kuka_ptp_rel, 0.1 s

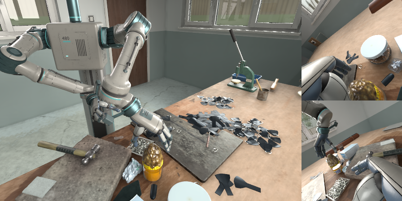R joints 84 0 49 113 -39 93 -11, 376 205 105, 24 88 -41, 97 -25 2, 93, tips 15 -8 122, 24 101 120, 6 102 123, -9 32 79, -18 32 70. L joints 111 29 34 66 66 85 -99, 642 374 144, -10 3 -99, -27 -96 0, 93, tips 15 7 122, 21 -102 120, 5 -102 123, -12 -99 120, -28 -98 100. Torso joints 816. Camera 1090 354 527, -90 4 -44, 5 100 -1

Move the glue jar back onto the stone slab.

R: PTP_REL {A1 0.00, A2 -0.05, A3 0.01, A4 0.02, A5 -0.01, A6 0.08, A7 -0.05}
L: PTP_REL {A1 3.97, A2 2.72, A3 -0.77, A4 5.58, A5 -1.76, A6 -1.37, A7 0.47}
L: GRIP(92.0)
